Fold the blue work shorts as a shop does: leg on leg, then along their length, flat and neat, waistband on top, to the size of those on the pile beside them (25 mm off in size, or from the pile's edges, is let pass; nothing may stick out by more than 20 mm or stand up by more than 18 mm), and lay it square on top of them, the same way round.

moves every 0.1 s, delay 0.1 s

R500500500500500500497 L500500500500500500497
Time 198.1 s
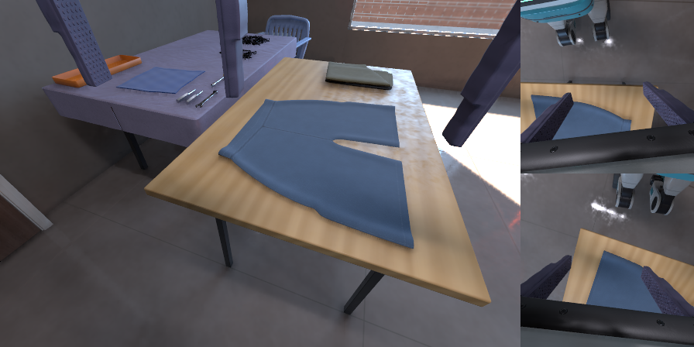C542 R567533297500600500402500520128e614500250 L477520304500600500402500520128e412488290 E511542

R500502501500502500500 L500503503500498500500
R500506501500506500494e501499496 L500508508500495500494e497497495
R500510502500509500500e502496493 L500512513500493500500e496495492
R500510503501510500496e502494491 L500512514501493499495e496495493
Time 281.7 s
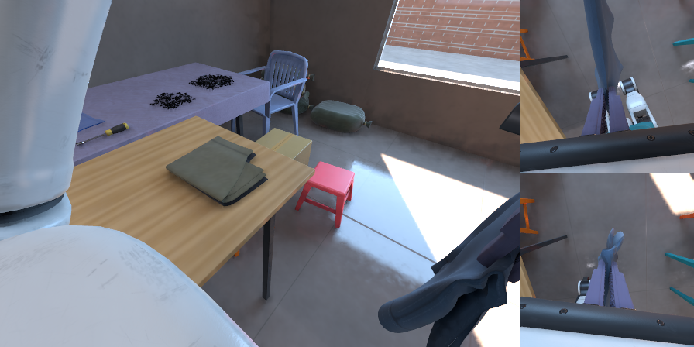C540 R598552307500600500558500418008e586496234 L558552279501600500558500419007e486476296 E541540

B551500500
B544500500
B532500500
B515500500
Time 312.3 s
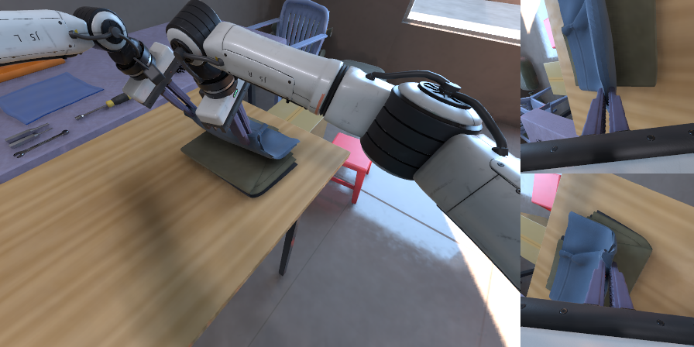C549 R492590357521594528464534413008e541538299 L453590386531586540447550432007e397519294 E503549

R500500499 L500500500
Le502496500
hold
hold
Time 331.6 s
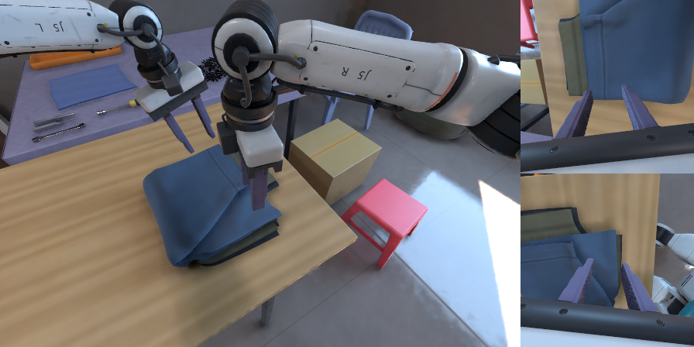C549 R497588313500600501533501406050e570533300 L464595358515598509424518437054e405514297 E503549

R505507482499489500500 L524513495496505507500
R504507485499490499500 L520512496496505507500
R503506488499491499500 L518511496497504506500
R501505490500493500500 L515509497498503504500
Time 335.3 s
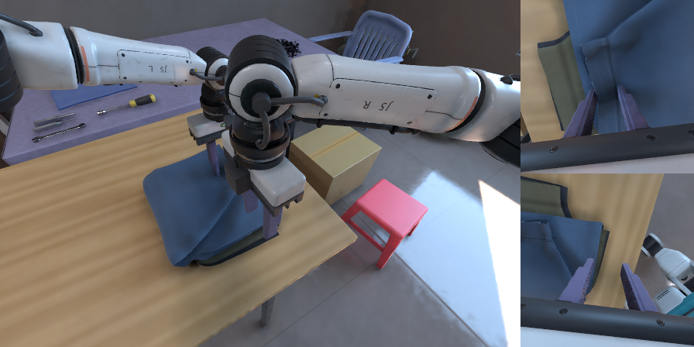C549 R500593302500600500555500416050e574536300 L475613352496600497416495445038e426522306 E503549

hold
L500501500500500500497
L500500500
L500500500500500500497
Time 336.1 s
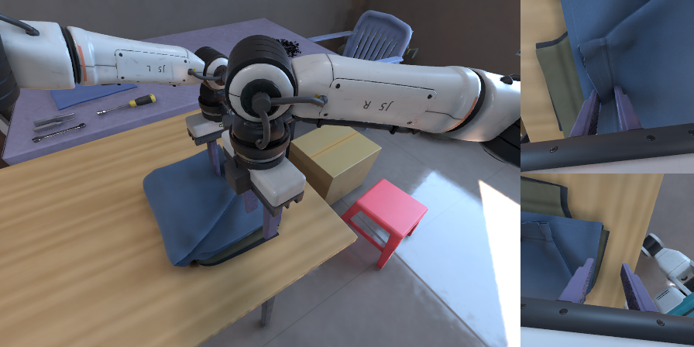C549 R500593302500600500555500416050e574536300 L475613352495600497417494445027e426522306 E503549

L498501499
L498500499500500500497
L497500498
L497500498500500500497
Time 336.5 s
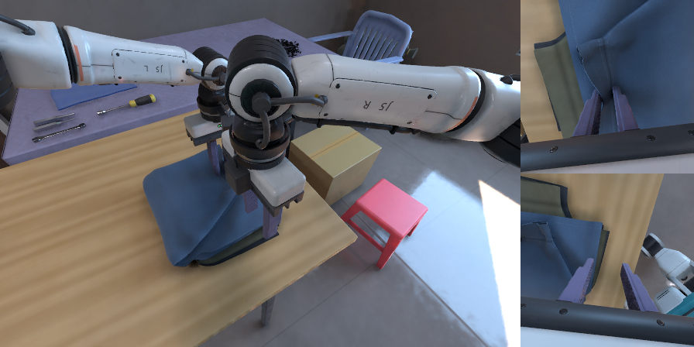C549 R500593302500600500555500416050e574536300 L474613351495600497417494445022e425522305 E503549

hold
L498501499500500500497
hold
L499501499500500500497
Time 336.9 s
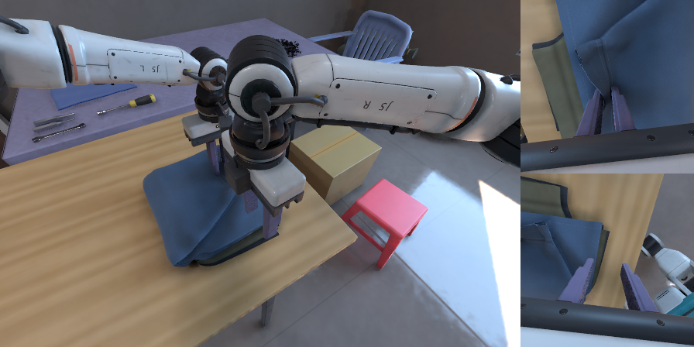C549 R500593302500600500555500416050e574536300 L473613351496600497417495445017e424521305 E503549

hold
L500502500500500500497
hold
L499502500500500500497
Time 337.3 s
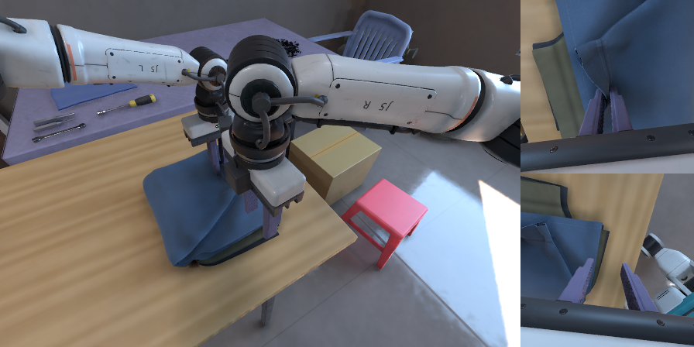C549 R500593302500600500555500416050e574536300 L473613351496600497417495445012e423521305 E503549

hold
L499502499499500500497
hold
hold
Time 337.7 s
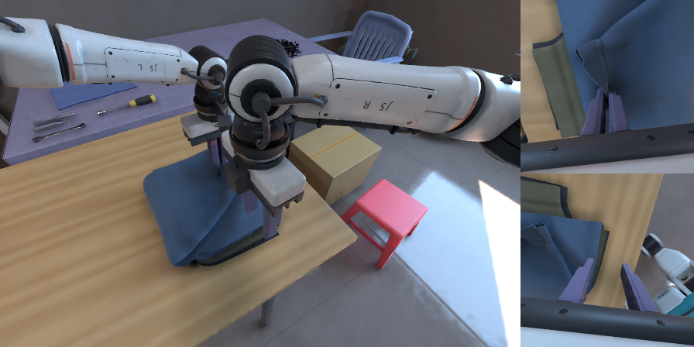C549 R500593302500600500555500416050e574536300 L473612351496600497417495445007e423521305 E503549

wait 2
L501501500
L501499500
L502497501501500500500
L503495501
L503494502
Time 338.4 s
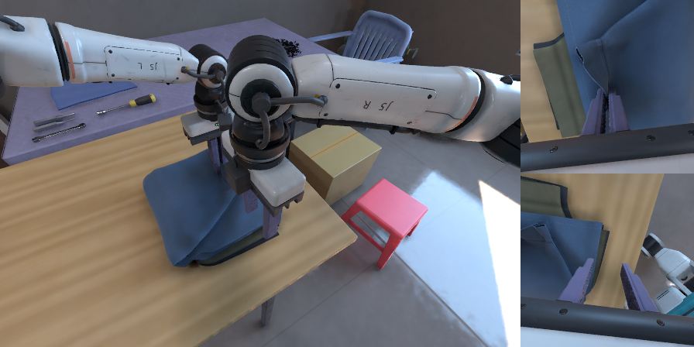C549 R500593302500600500555500416050e574536300 L473612351496600497417495445007e423521305 E503549

L504493503500500499500
L505494504
L506495504501500499500
L508496504501500498500
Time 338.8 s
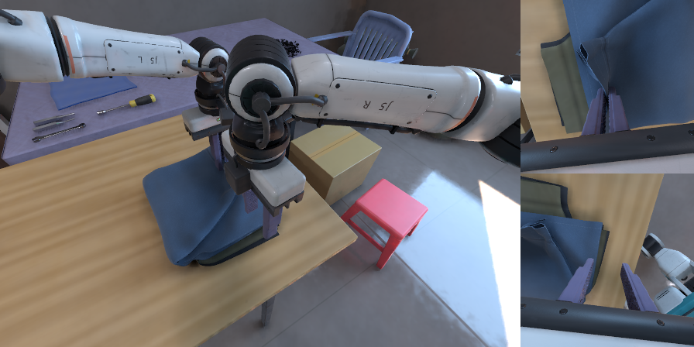C549 R500593302500600500555500416050e574536300 L475609352497600497417496445007e424520305 E503549

L509496505
L509497506501500499500
L510498506
L509499506501500499500
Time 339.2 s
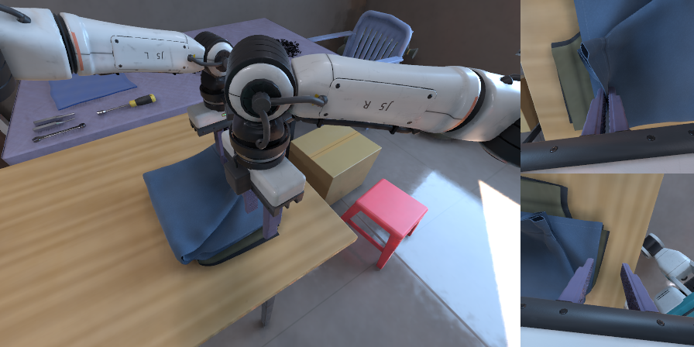C549 R500593302500600500555500416050e574536300 L479607354499600499417498445007e427520305 E503549

L507500504501500499500e507498501
L504500502
hold
hold
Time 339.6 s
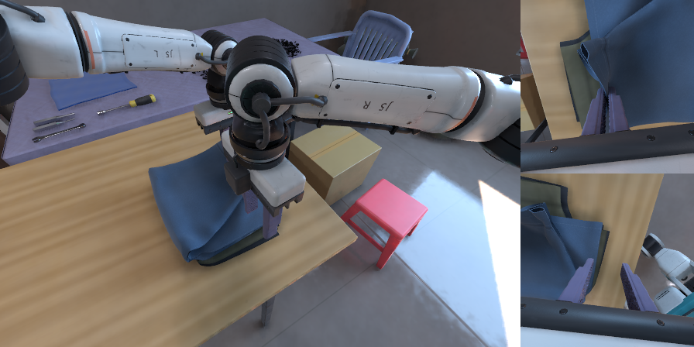C549 R500593302500600500555500416050e574536300 L482607356500600500417499445007e430520306 E503549

L502500502
L505500503
L507501503499500501500
L507502504
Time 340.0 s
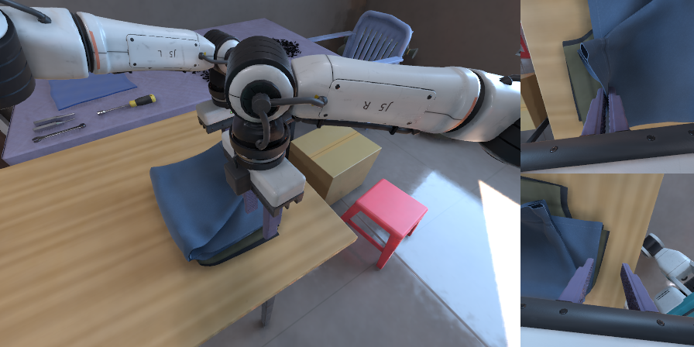C549 R500593302500600500555500416050e574536300 L483607356500600500417500445007e431520306 E503549

L508502505499500501500
L508502505
L508502505500500502500
L507502505500500502500
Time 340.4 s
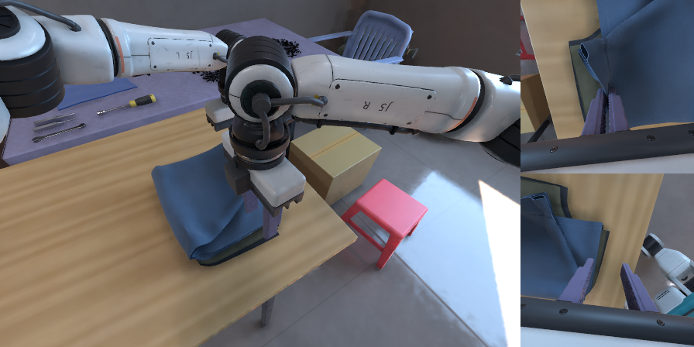C549 R500593302500600500555500416050e574536300 L486608358498600498417497445007e437523307 E503549

L507501504
L506501503
L503501501500500501500
hold
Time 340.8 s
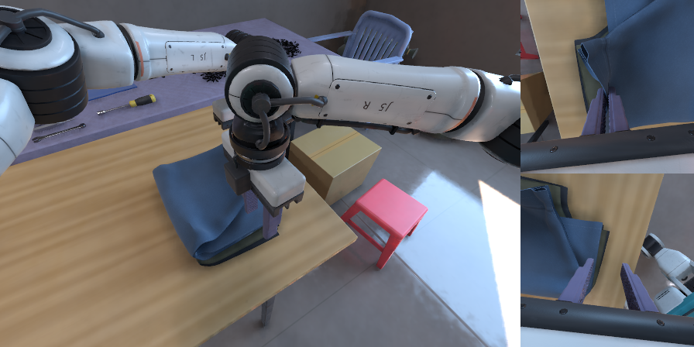C549 R500593302500600500555500416050e574536300 L489609360496600498417495445007e442525307 E503549

L500500500500500500500
hold
hold
L501503501
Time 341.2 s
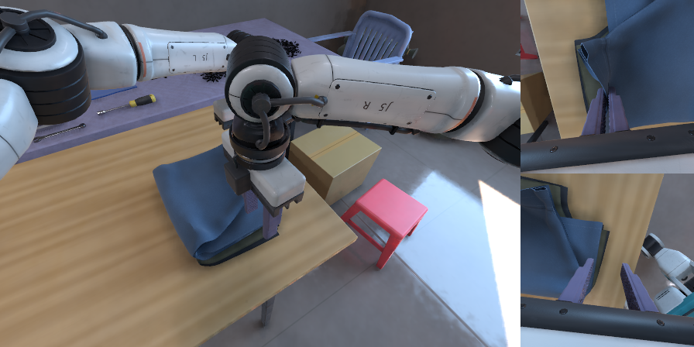C549 R500593302500600500555500416050e574536300 L489609360496600497417495445007e443525307 E503549

L501505501499500501500
L501507501
L501506501
hold
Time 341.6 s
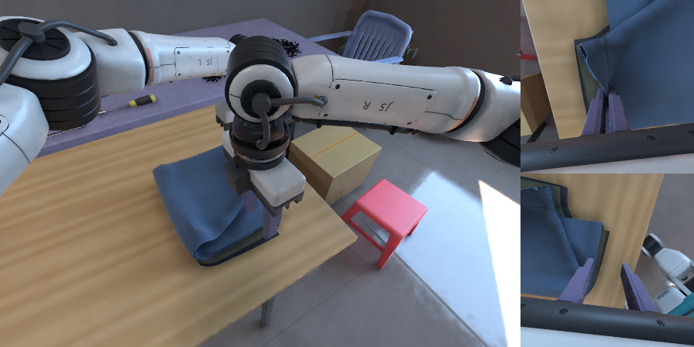C549 R500593302500600500555500416050e574536300 L489611360495600496417494445007e445527307 E503549

L500501500
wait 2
L500500500500500500505
L501500500500500500516
L501499501
L501499501500500499528
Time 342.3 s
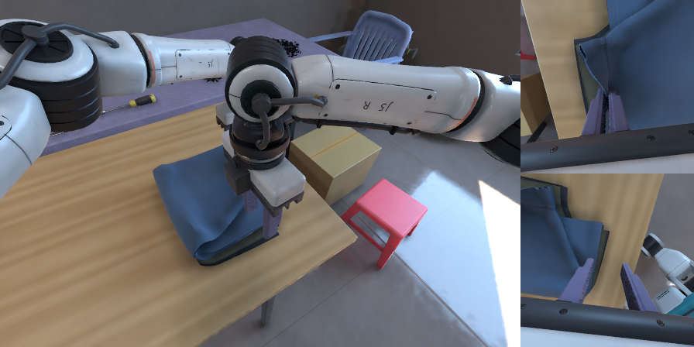C549 R500593302500600500555500416050e574536300 L489612360495600496417494445007e445528307 E503549

L501499500
L501498500501500499511
L503498502502500498500
L504498504502500497511
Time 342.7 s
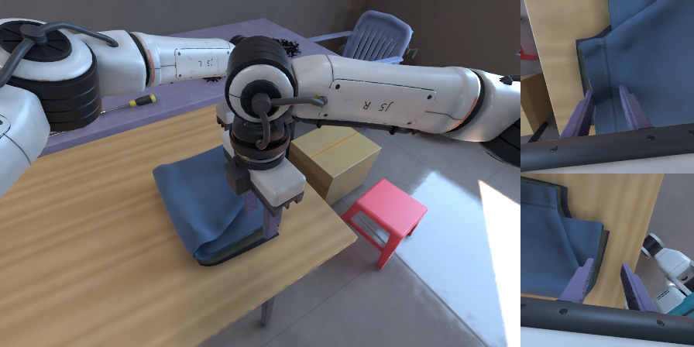C549 R500593302500600500555500416050e574536300 L490611360496600497417495445046e445527307 E503549

L505497504502500496500
L506496504502500496506
L504495503503500497500
L502493501502500497500
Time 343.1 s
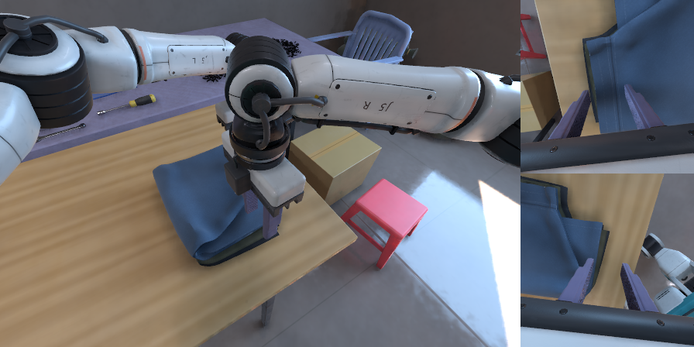C549 R500593302500600500555500416050e574536300 L492610362501600500417501445063e443526307 E503549

L501487500502500497500
L500482500502500498500
L499480499501500498500
L498479499501500498500
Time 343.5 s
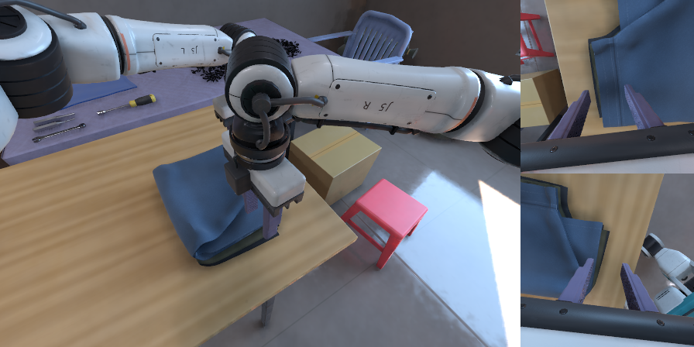C549 R500593302500600500555500416050e574536300 L493604362505600504417506445063e438522307 E503549

L497480498
L496482496500500499500
L494483493
L491483491
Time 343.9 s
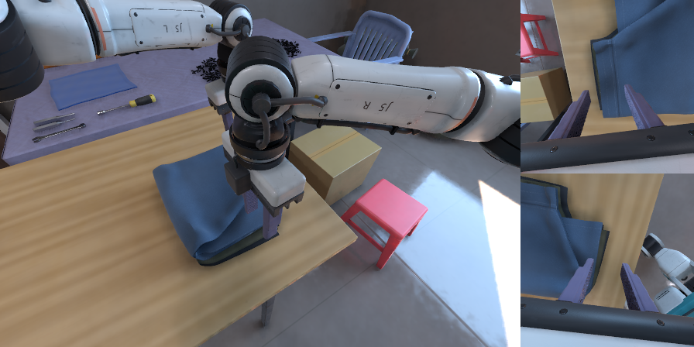C549 R500593302500600500555500416050e574536300 L492596361507600505417509445063e434517306 E503549

L489483489
L488485488e486485494
L493491492
L498497497
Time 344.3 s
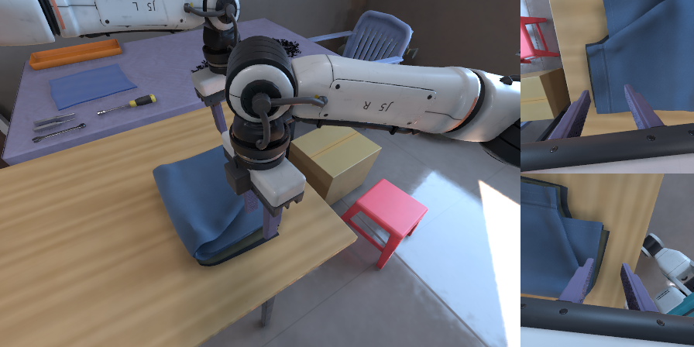C549 R500593302500600500555500416050e574536300 L487588357508600505417509445063e427511303 E503549

hold
hold
R508495496500500500503 L500500500
R517489492500500500505
